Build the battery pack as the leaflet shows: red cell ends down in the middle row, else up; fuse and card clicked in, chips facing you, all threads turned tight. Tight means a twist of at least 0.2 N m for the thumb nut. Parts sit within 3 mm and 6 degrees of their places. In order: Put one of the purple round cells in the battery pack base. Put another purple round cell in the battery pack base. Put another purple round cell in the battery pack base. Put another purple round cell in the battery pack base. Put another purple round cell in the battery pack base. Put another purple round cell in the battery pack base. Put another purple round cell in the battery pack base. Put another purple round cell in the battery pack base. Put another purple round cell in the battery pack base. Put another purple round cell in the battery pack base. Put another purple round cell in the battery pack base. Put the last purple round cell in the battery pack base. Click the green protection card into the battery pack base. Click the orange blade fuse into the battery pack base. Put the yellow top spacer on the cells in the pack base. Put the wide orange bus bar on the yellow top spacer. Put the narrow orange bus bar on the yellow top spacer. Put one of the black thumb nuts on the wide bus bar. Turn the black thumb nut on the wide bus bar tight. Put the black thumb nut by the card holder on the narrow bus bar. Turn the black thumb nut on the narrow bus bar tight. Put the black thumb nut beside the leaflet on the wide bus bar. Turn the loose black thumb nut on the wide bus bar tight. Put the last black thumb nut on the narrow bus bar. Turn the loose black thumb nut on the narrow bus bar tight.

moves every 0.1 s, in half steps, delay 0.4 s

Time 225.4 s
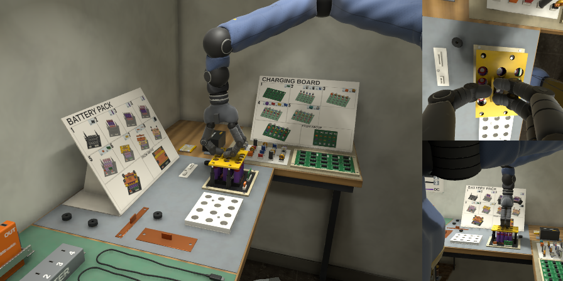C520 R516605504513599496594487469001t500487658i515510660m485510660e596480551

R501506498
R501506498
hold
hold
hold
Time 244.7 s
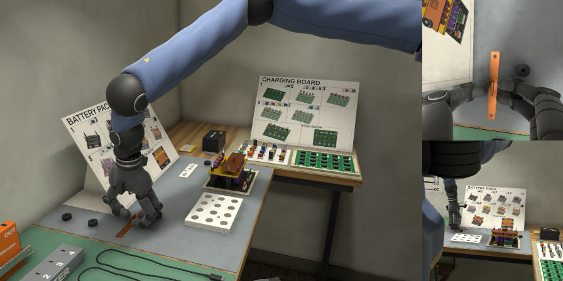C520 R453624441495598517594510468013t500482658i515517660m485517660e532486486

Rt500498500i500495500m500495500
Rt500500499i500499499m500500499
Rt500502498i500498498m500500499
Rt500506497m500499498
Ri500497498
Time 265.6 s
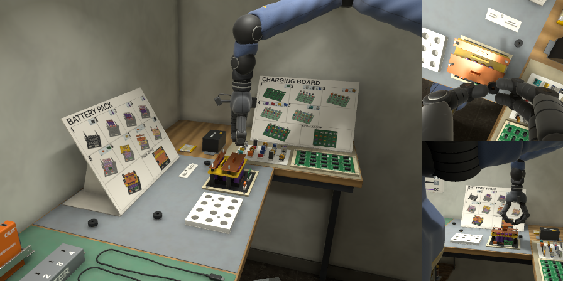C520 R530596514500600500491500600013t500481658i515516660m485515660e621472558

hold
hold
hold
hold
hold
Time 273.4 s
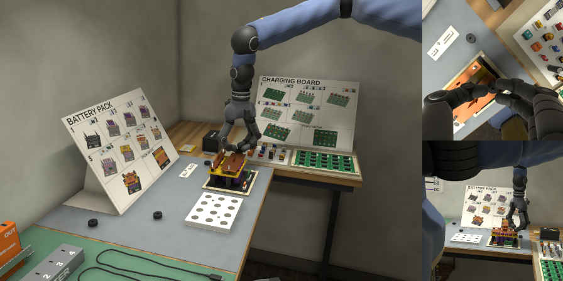C520 R528604516501600500594500535012t500481659i515515660m485515661e619481560

R500496500500596500500e505510504
R502496501500596500500
R502496501500596500500e505512504
R502496501500598500500
R502496501500596500500e503512503
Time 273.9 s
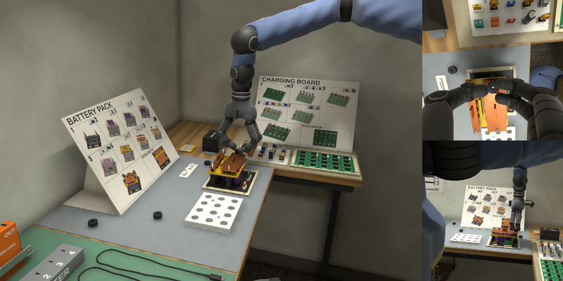C520 R528604516500600500581500441012t500481659i515515660m485515661e620484561

R502496501500596500500
R502496501500596500500m500493497e503510503
R503496500500598500500
R503498500500598500500
R503498500500596500500e503512503
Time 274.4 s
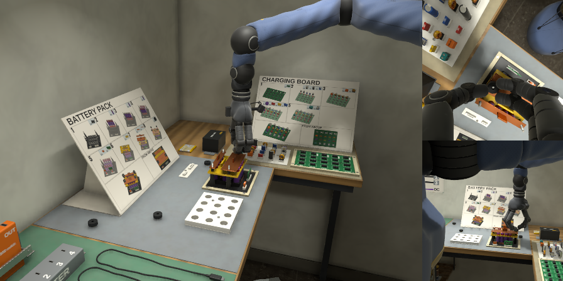C520 R528604516500600500513500401012t500482659i515516660m485516661e621486561

R503498500500596500500
R503498500500596500500e507506504
R503498500500596500500
R503498500500596500500
R501498498500598500500e505512504
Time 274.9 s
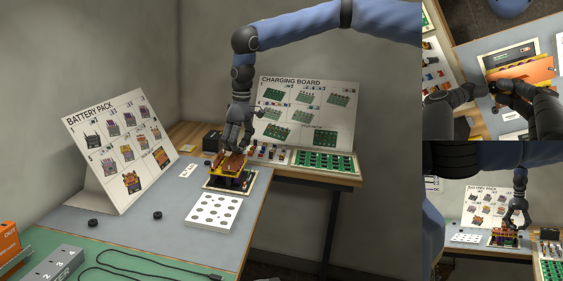C520 R529604516500600500425500434012t500482659i515516661m485516661e621489562

R501498498499598502500
R501498498500592500500e500496500
R503498500500584500500e500480497
R501496498500562500500
R503496500500530500500
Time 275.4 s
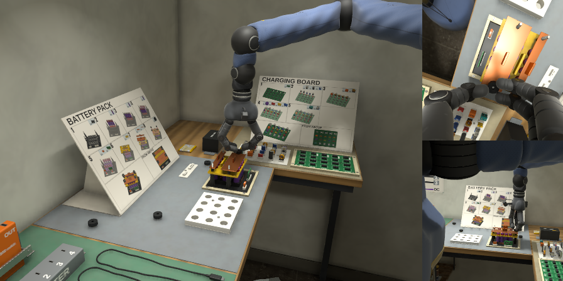C520 R529604516500600500401500517012t500481659i515515660m485515661e622491563

R503496500500508500500
hold
hold
R501496498
hold
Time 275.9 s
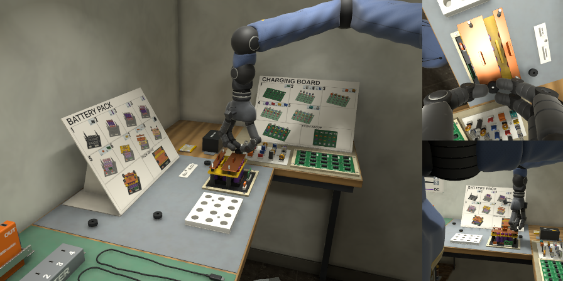C520 R528604516500600500424500565012t500481659i515515660m485515661e621489562

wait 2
R501496498500492500500t500504498i500497499m500496498
R503496500500482500500t500501500i500499500m500499500
R503496500500464500500t500499500i500501500m500501500
R503496500500444500500t500497500i500503500m500503500
R501496498500426500500t500496500i500504500m500505500e504492501
R501494498502412501500t500498500
R501494498502406501500i500503500m500504500
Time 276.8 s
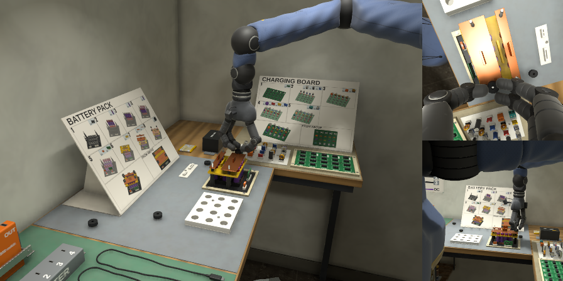C520 R528604516500600500419500558012t500481659i515515661m485514661e621489562

R501496498500404500500i500501499m500502499e498496499
R501496498500406500500
R500496497502406501500e501490498
R501498498502404501500
R498496499502406501500t500501500
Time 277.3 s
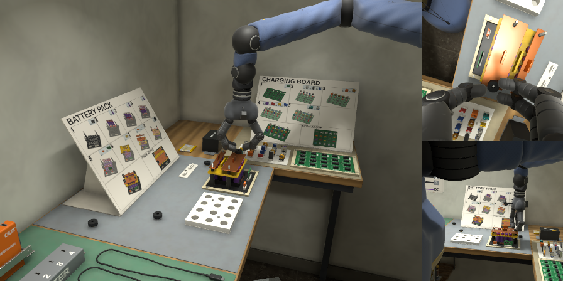C520 R529604517500600500401500487020t500478659i515520661m485520661e622487562

R500496497501406498500e496492499
R501498498501406498500
R500496497502404501500e495490496
R500498497502404501500
R500496497502402501500e497490497
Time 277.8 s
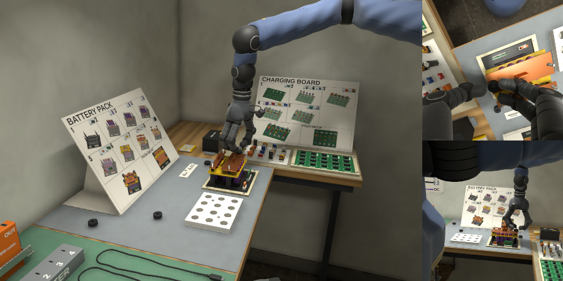C520 R528604517499600499446499416020t500478659i515520660m485520660e621485561

R500496497500402500500
R500496497502400501500e501490498
R500498497502402501500
R500496497502400501500e497494497
R501496496502400501500
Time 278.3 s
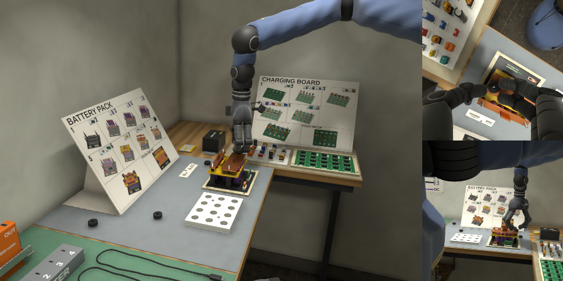C520 R528604517500600499533499406019t500479659i515520660m485520660e620481560

R501496496502400501500e501486498
R501496496502402501500
R501496496502402501500
R501498496500402500500e497492497
R503498497500400500500
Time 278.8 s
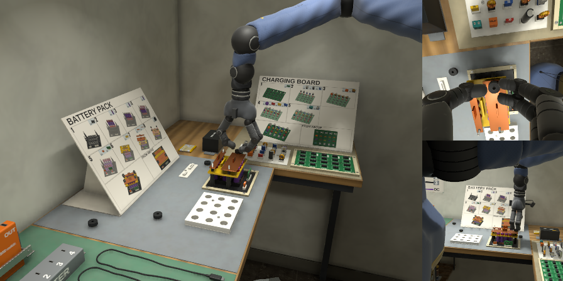C520 R528604516500600499595500469019t500479659i515520660m485520660e620478560

R503496497502400501500e500488497
R503496497500402503500
R504496495500400503500e498488496
R504500495502402501500
R501500496502400501500
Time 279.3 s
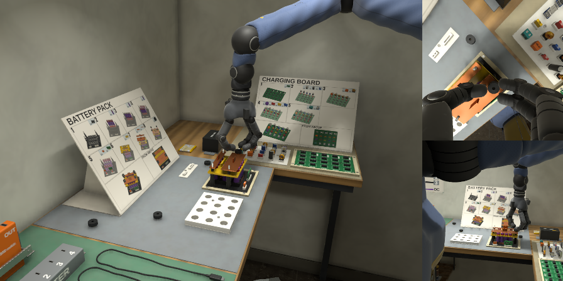C520 R528604516500600499582501557019t500479659i515520660m485520660e619475558

R503502497502402501500
R501500498500412503500e508518506
R503500500500426503500e514542514
R503500500500456500500e510542513
R503498497500484500500
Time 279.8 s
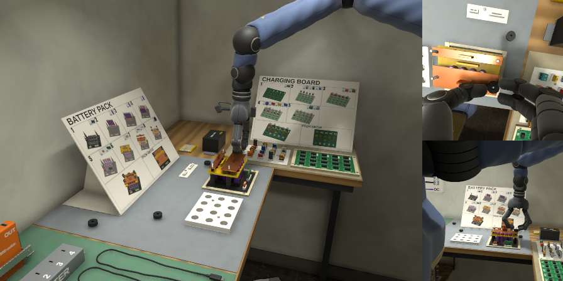C520 R528604516500600498504502600019t500479659i515520660m485520660e618472557

hold
R501496496
Rt500503500i500497500m500497500
R501498498500508500500t500505500i500495500m500495500
R501498498500518500500m500495500
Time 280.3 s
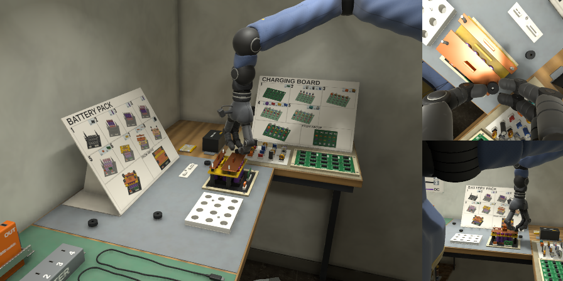C520 R528605516499600498460502592019t500479659i515520660m485520660e620478559

R501498498500534500500t500499500i500495500m500495500
R498498499500552500500t500499499i500500499m500495500
R498498499500574497500t500501498i500499499m500499499
R500498497500590497500t500504498i500498499m500498498e497514503
R500498497498598499500t500506497i500496498m500496497
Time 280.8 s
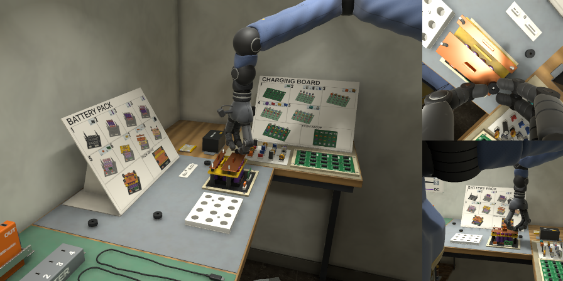C520 R528605516499600498469502595013t500481659i515517660m485516660e621478560

R498496499498600499500e505510504
R500496500498598499500t500506498
R498496499501598498500m500495497
R500498500500600497500e502514504
R500498500498600499500i500495498m500494497
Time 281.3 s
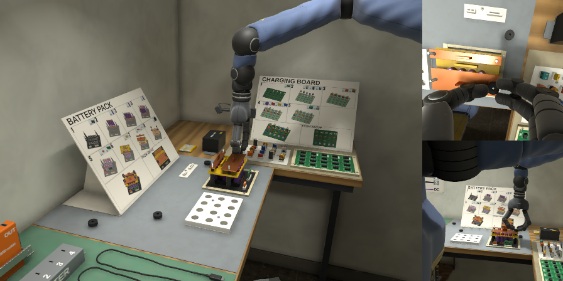C520 R528605516500600498543502590012t500481658i515515660m485516661e621481560

R500498500498600499500
R502498501498600499500e503512503
R502498501500598497500
R502498501500598497500
R502498501498598499500e503514503
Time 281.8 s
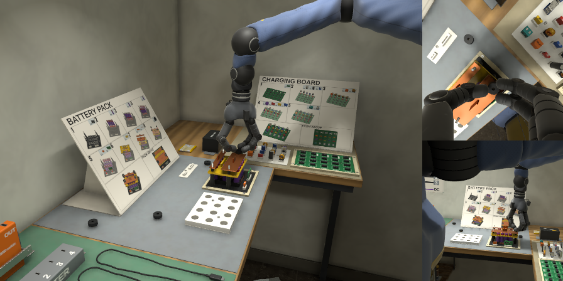C520 R528605516499600498598501520012t500482659i515516660m485516661e621485561

R502498501498600499500
R502498501498600499500
R502498501498600499500e502512501
R503498500498598499500
R503498500498596499500
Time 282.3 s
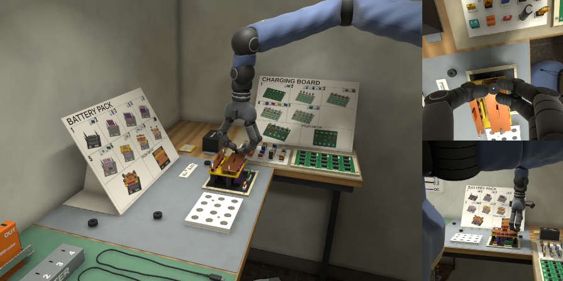C520 R528605516499600498576499435012t500482659i515516660m485516661e622487562

R503498500498594499500t500504498i500494497m500493495e502512501
R503498500500596497500
R501498498498596499500
R501498498498594499500e503510503
R503498500498594499500
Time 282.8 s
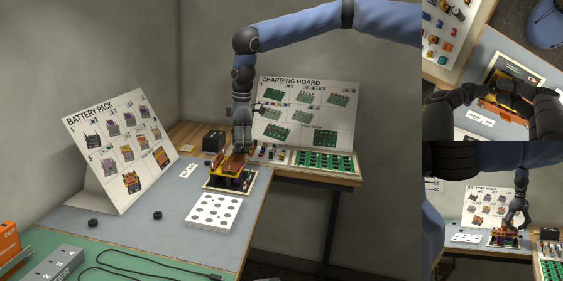C520 R528605517499600498495498400012t500482659i515516660m485517661e623490563

R501498498498594499500
R501498498498594499500e502512501
R501498498498596499500
R501498498498596499500e506508502
R501498498498594499500
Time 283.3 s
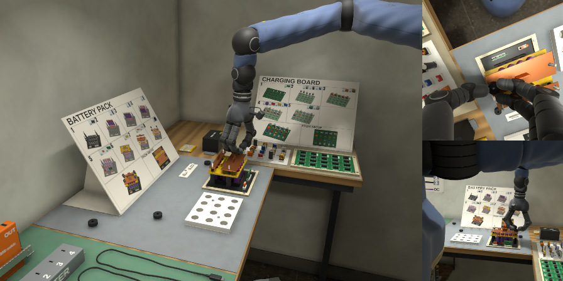C520 R529605516499600498420499440012t500482658i515516660m485517661e623493563

R501498498498594499500e500506500
R501498498498588499500t500504499m500493496e497488497
R501498498500578500500e495484496
R501498498500552500500
R501498498500522500500
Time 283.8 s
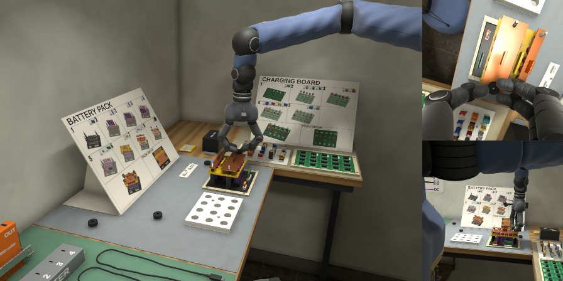C520 R529605516500600498403500523012t500482658i515516660m485516660e623494563

hold
hold
R503498500502492501500t500503500i500496498m500496498
R503498500502480501500t500501500i500499500m500499500
R503498500500462500500t500499500i500501500m500501500
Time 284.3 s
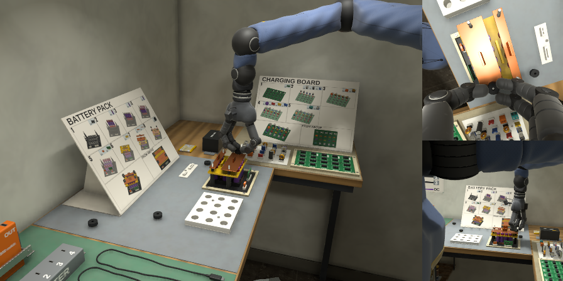C520 R529605516500600498425501566012t500481659i515515660m485516660e623492563

R503496500500444500500t500497500i500503500m500503500e498496499
R501496498502426501500t500496500i500503500m500504500
R501494498503412503500e503490500
R501496498502406501500t500499500i500502500m500502500
R501494498502406501500t500501500e503490500
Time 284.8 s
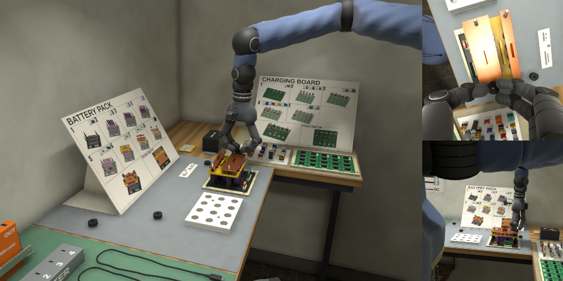C520 R529605516500600498413501550013t500481659i515516661m485516660e623491563

R501496498500406503500
R501496498500404503500
R500496500502406501500e500492500
R498498499503406503500
R498496499503406503500
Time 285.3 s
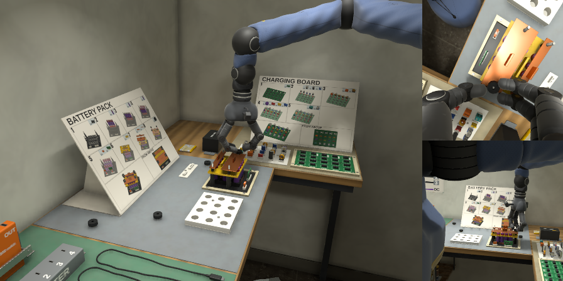C520 R529605517499600498405499470019t500478659i515519661m485520660e623489562

R501498498502404501500e498494499
R500496497502406501500
R498496496500404503500e497490497
R500498497500402503500
R500496497502402504500
